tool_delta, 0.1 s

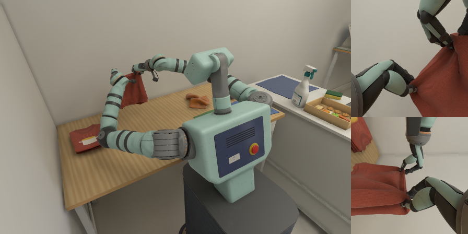R -244 438 1149, -32 67 67, -93 -35 -10, 1, tips 14 30 105, 18 43 106, 7 44 105. L -360 455 1118, -24 72 65, 38 69 -62, 2, tips 10 -27 105, 18 -41 105, 2 -43 107. Base. Camera 1523, -2 55 84, 100 4 0

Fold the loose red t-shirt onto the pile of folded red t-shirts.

R492505511498498499499t503535480i497475487m497489494 L499490510502499500498t508463481i496524486m503515491
